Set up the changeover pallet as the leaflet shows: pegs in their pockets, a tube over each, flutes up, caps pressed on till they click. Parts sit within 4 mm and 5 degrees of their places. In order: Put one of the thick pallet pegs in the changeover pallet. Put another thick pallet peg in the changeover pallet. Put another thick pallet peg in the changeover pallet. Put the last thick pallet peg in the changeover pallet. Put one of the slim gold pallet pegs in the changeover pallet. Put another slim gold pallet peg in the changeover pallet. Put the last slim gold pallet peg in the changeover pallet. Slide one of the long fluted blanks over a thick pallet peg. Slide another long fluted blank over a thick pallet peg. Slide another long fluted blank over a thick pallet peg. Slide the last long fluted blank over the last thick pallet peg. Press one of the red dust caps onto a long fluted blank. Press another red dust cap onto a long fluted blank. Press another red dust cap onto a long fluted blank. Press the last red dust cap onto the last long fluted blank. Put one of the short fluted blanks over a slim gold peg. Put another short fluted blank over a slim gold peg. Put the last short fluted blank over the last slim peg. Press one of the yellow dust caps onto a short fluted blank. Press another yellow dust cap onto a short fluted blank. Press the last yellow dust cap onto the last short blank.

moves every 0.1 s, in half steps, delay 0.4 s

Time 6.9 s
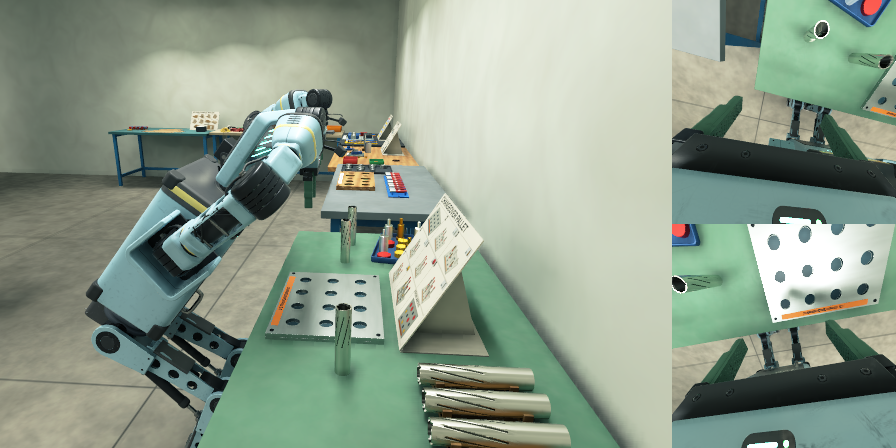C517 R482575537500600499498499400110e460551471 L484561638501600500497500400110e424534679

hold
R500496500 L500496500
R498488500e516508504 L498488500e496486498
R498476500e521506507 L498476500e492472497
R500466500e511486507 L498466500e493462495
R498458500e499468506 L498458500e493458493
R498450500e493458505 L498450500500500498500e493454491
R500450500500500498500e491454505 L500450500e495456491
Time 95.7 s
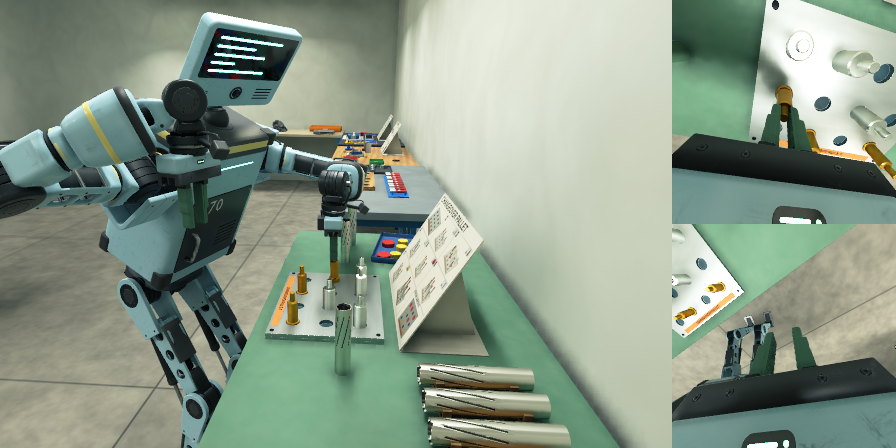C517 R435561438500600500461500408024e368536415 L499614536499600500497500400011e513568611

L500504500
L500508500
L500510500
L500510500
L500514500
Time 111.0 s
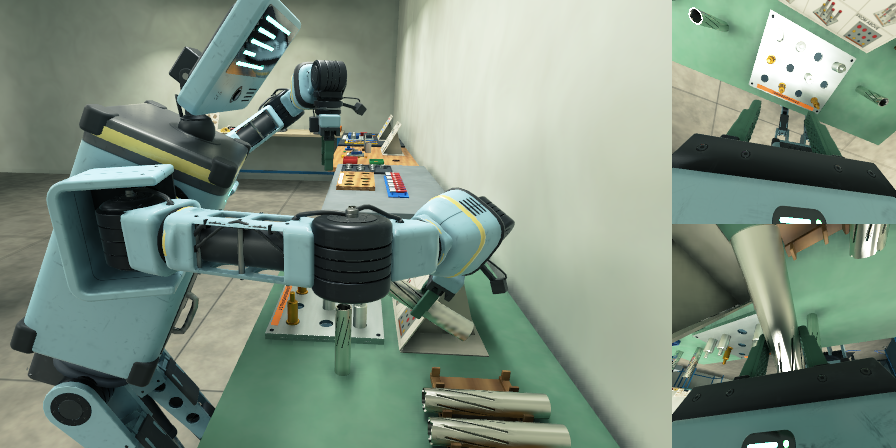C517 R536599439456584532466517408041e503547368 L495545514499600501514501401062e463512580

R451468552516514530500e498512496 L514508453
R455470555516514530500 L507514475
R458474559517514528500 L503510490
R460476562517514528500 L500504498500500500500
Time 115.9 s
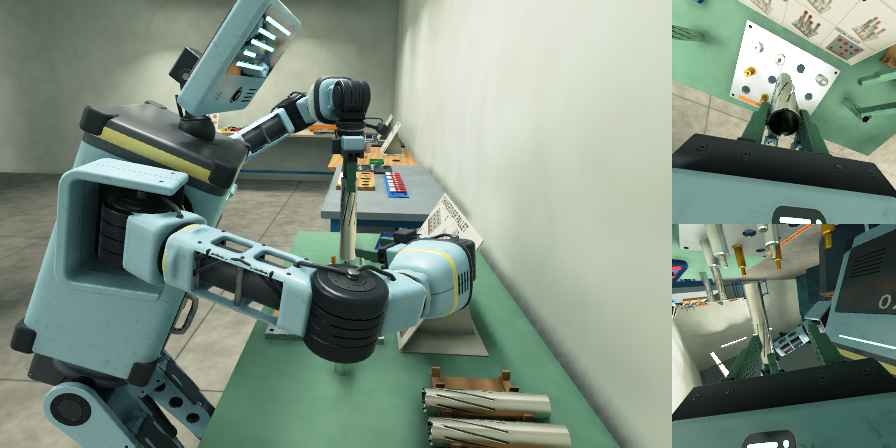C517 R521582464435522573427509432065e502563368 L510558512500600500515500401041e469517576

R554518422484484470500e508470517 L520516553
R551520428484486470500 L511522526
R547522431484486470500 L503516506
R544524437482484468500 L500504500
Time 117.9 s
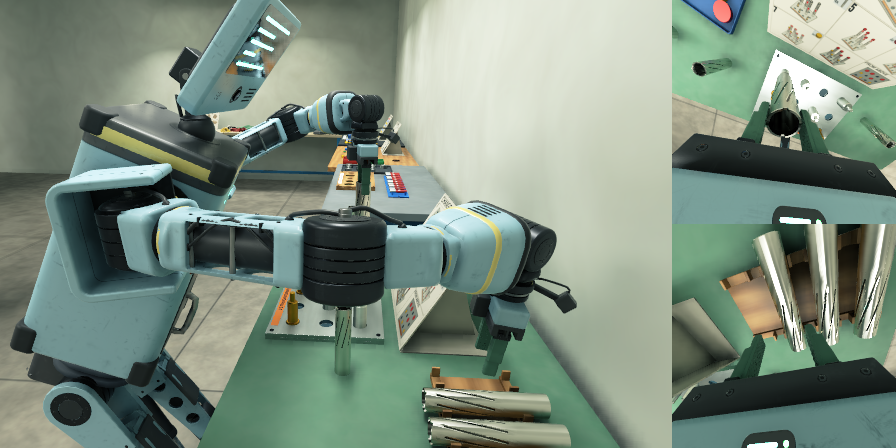C517 R563611404492600504490503401057e501546363 L518565534500600500515500401041e463525586

hold
hold
hold
R500522504500498500500 L500514500
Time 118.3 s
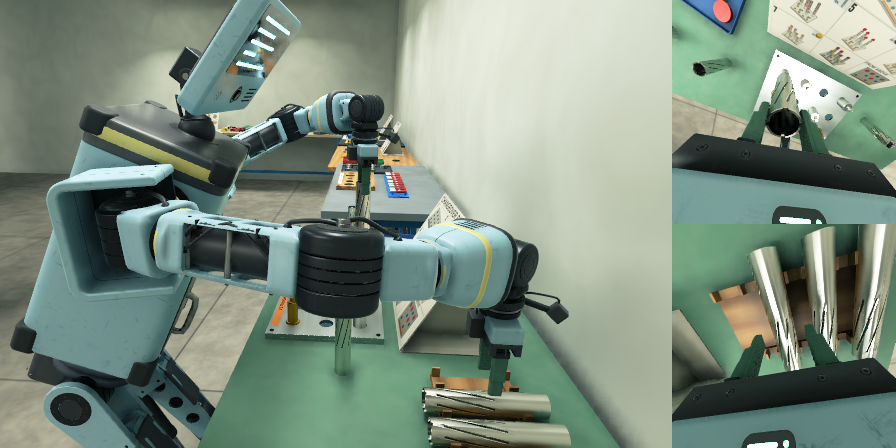C517 R564617403500600500493500400057e500548362 L518565534500600500515500401041e463525586

R499544508500496500500 L502530500
R499558506 L502536500498502502500
R502556500 L500534500
R498546500 L498540500
R498532500500500500460 L498544500
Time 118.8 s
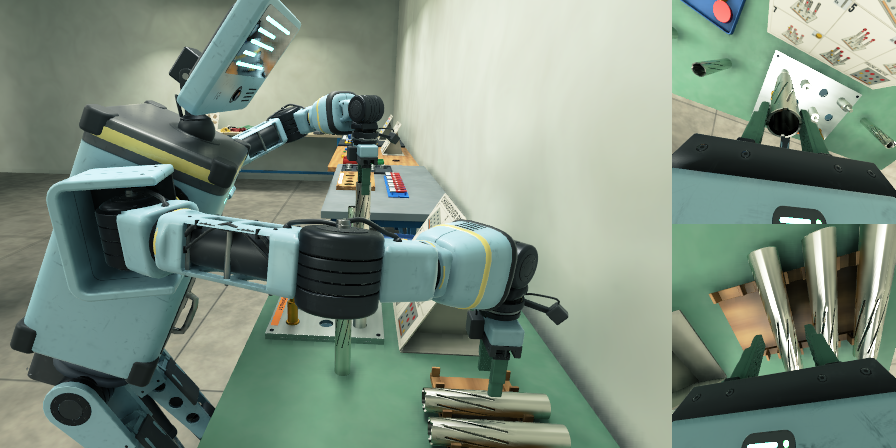C517 R564622404500600500495500400057e501550362 L518568534501600500515500401041e464527587

R500516500500500500460 L498546500
R500504500500500500460 L498542500e500512504
R500500500500500498460 L500532500
L500520500
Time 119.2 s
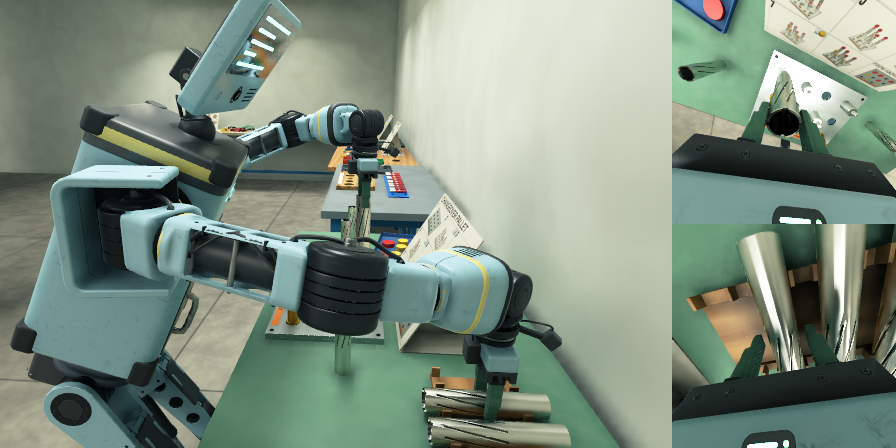C517 R564631404500600500495500400057e501556364 L519577535500600500514500401041e464531588

L498508500
R500500500500500500500
hold
L500496498
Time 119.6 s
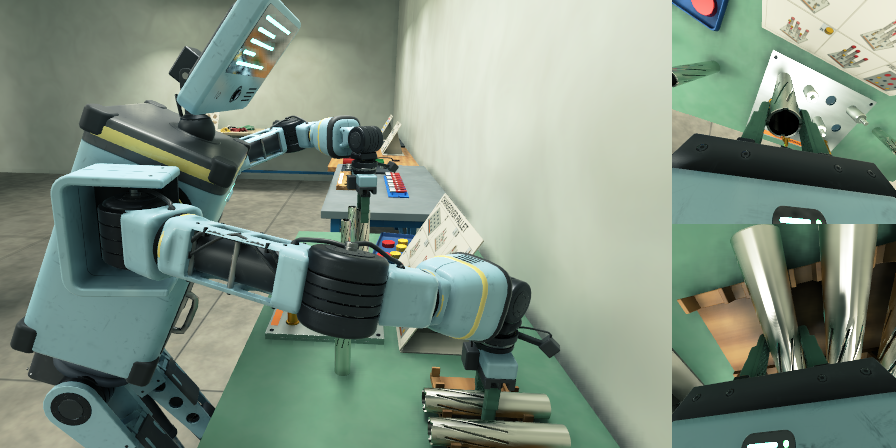C517 R564633404500600500495500400041e501556364 L519586535500600499514499401041e464534589

R500496500 L500500498500500500513
R500474500 L500500500
R498446502502502502500 L500494500
R487426510507506509500 L498472502
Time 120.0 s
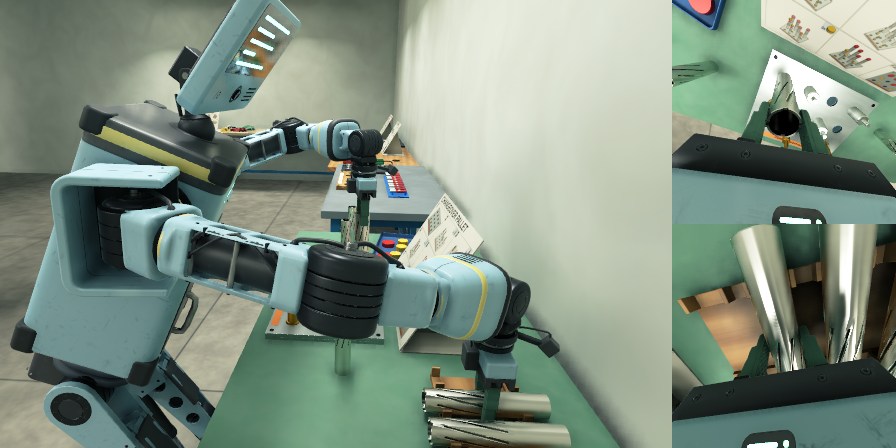C517 R564633404500600500495500400041e501556364 L519587535500600499514499401041e464534589

R473418523512510516500 L498444502
R461430536516514520500 L500418498
R450446544517516524500e498482496 L499402494e502454482
R446456546519516526500e497488496 L496396485e503450474
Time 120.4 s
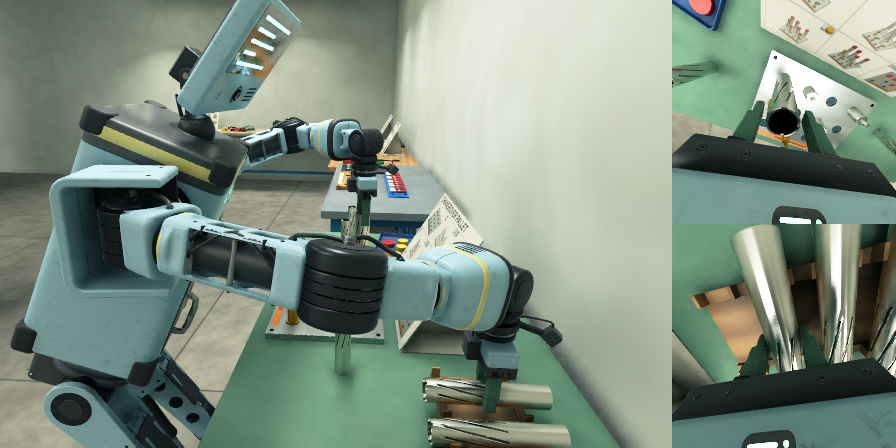C517 R563623405497600502493502400041e501552363 L519584535500600499514499401054e464533589

R446454548519516526500e495494493 L493396473502498500509e508450469
R448454550519516525500e495496491 L489406456e515450462
R446456550519516525500e495498491 L487416442e516452456
R450458550519516525500e495502491 L483434425e520456450
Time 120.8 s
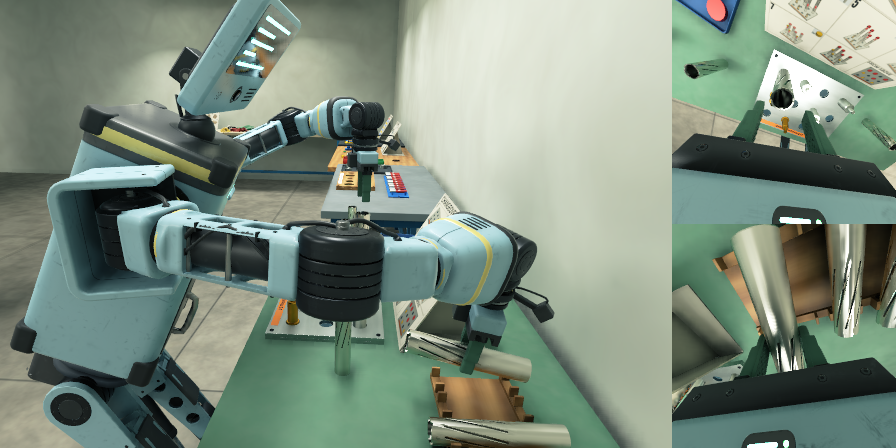C517 R553611414480597516480512403041e500548361 L518563533500600499514499401054e464524586

R451460552519516526500e497504494 L478452413e523460444
R453462555519516526500 L478476413e520468448
R457464555519516526500 L481498425
R460468560519516525500 L487516454
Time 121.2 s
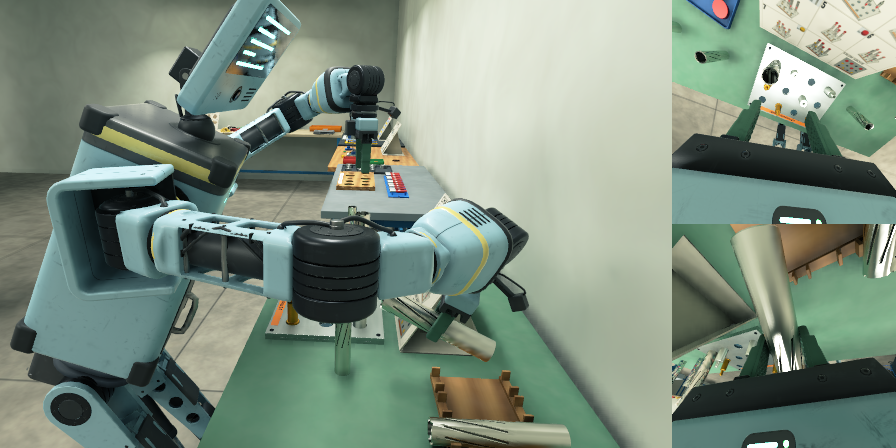C517 R541602425466588532465520409041e499548359 L515545520500600500515500401063e468514576

R464472564519516525500 L494526479
R468474567519518526500 L498518496
R472478567519518526500 L500506500
R475484570519516525500e505520511
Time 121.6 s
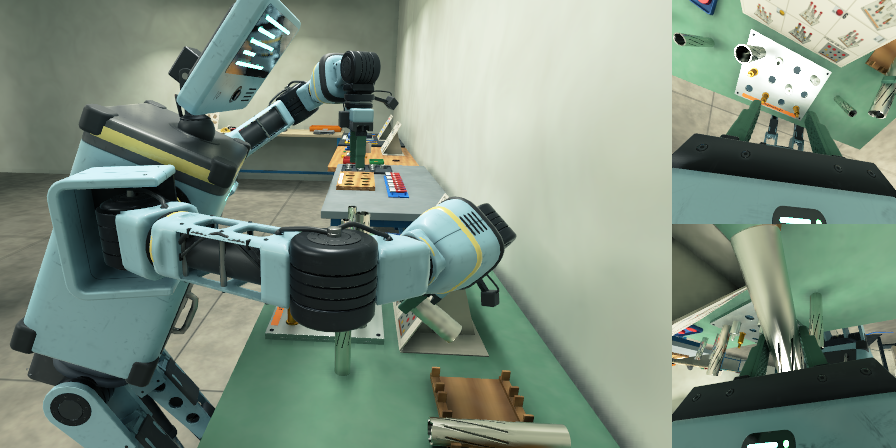C517 R530594439454573551447524418041e499550359 L511544504500600500515500401063e472509567

R479486572519516525500e506522515
R483490574519518525500e508530519
R484492579519518525500e509534523
R484494581519516526500e509536527
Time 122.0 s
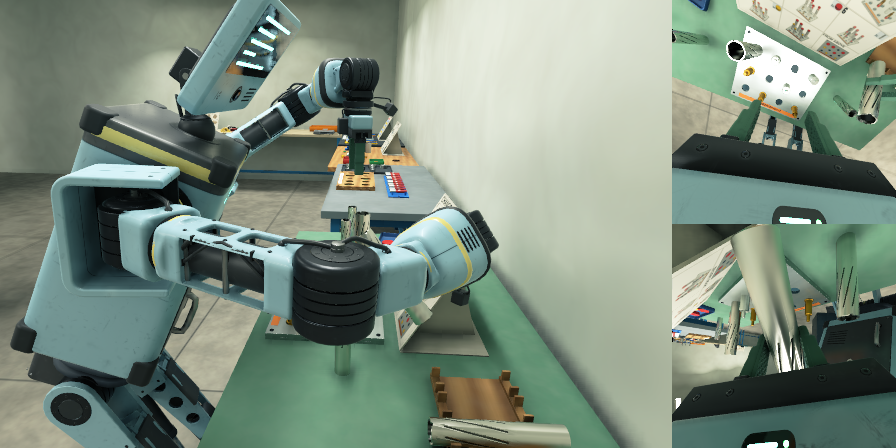C517 R525591452449557564434523428041e500555360 L511545504500600500515500401063e473510567

R482490582519516526500e509538529
R479486586519518525500e506540531
R477484588519518525500e504540533
R471478589519518525500e504540537
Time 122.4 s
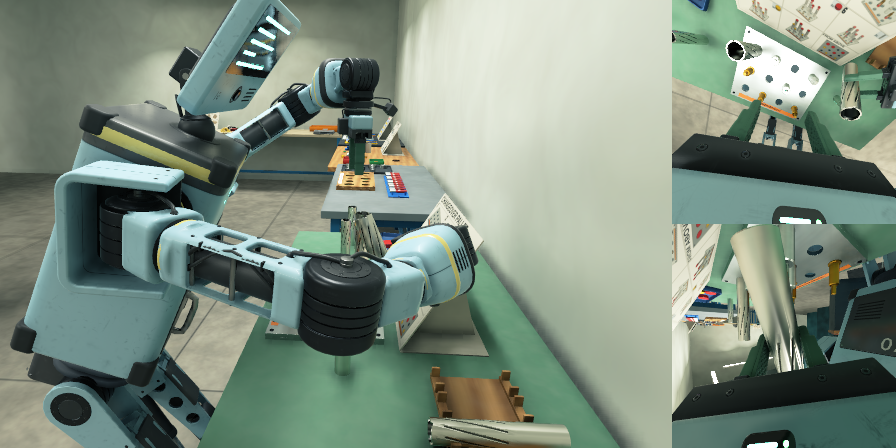C517 R520589472450535579420517442041e502562366 L511545504500600500515500401063e473510567

R467476591519516525500e503540539
R468476583517514522500e503536539
R471476571514512518500
R476478551511510511500
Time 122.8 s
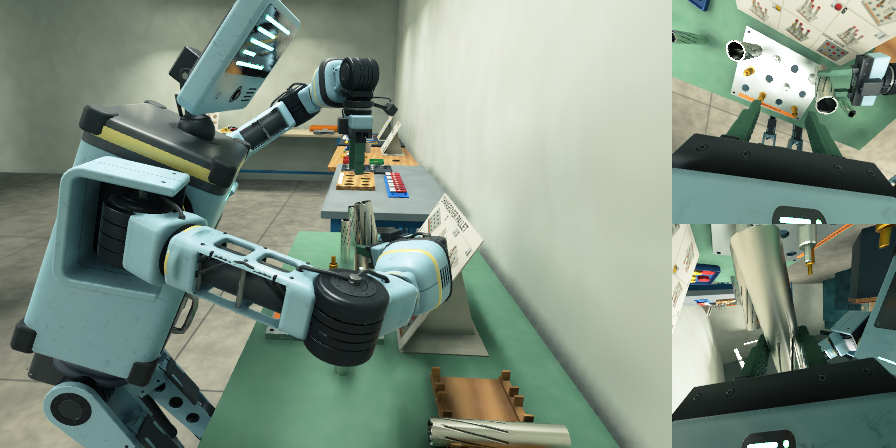C517 R515586489455517588412509453041e503570373 L511545504500600500515500401063e472510567

R484486532507506507500
R492490517
R497496506
hold
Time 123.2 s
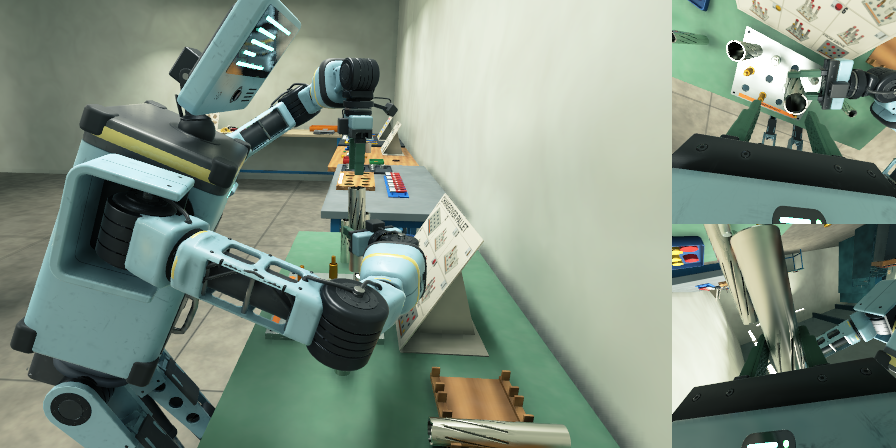C517 R509581505463501593407501463041e503577381 L511545504500600500515500401063e472510567

hold
hold
L495520495
L493540491
L495550495
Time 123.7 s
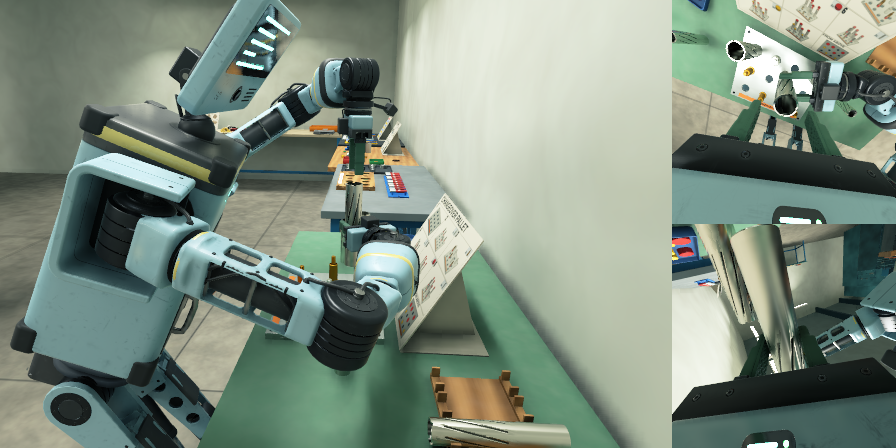C517 R508580506463500593407500463041e503578382 L511545504500600500515500401063e472510567

L498550498
L498542500
L498528500
L500514500
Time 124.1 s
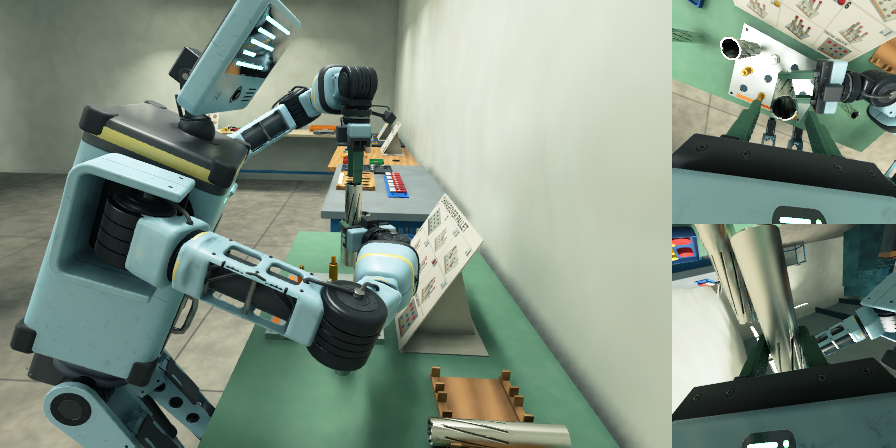C517 R508580506463500593407500463041e503578382 L510552502500600500515500401063e474513568

hold
hold
L498500500500500500460
L498500500500500500460
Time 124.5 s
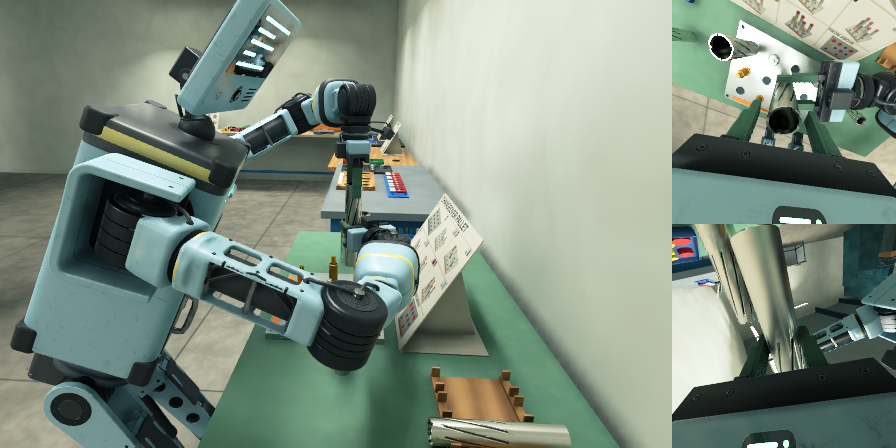C517 R508580506463500593407500463041e503578382 L510559503500600500515500401063e475517569

L500500500500500500460
L500498500500500500460
L500500500500500500490
L500500500500500500490
L500500500500500500490
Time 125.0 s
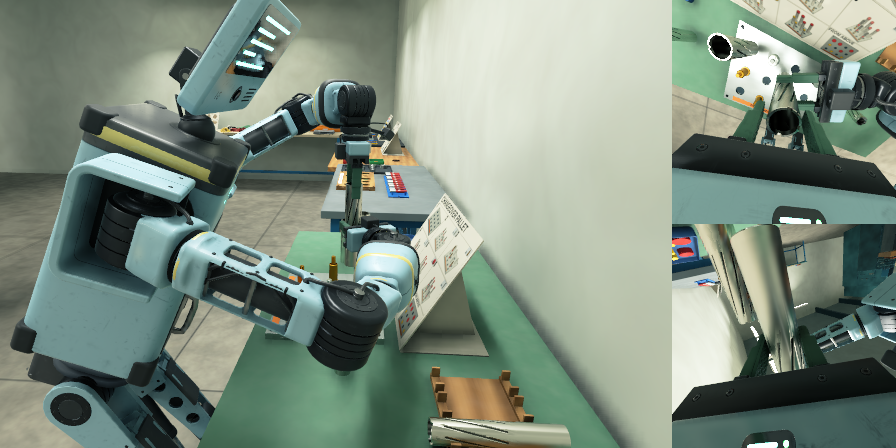C517 R508580506463500593407500463041e503578382 L510559503500600500515500401040e475517569

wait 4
R498498500500500500524
hold
hold
hold
R506502485
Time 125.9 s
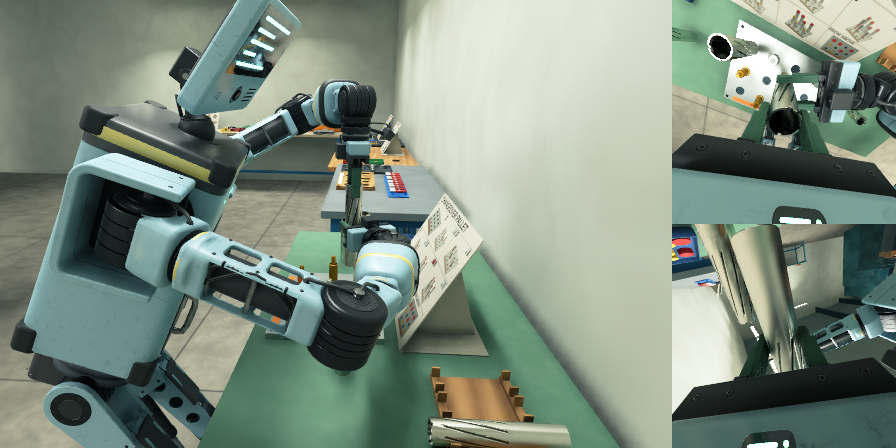C517 R508580506463500593407500463051e503578382 L510560503499600500515500401041e475517569

R515502462
R524502434498498498500 L505490507
R531502415495496493500 L515482522e489492509
R534504403492492487500e489464442 L525488539
